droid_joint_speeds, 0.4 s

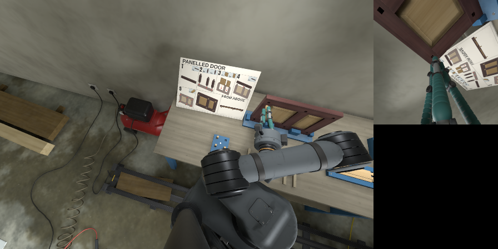R joints -80 126 76 133 -26 -113 103, 506 101 1051, 93 32 -18, -18 -4 -98, 12. Torso joints 910. Base. Camera -13 203 1721, 33 23 -91, 57 -82 0

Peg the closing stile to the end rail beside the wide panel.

[0.04, -0.01, 0.03, 0.00, 0.01, -0.11, -0.01, 1.00, -0.002, 0.000, 0.000, 0.000]
